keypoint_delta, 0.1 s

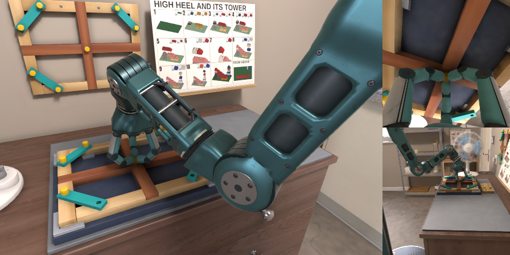R -128 340 494, 0 100 0, 29 0 -96, 9, tips 0 -13 135, 11 6 136, -12 7 135. Base. Camera 386, 1 44 90, 100 -3 0

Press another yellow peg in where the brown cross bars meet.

R500500500503500491497500509t500499500i499500500m501500500 B500500500
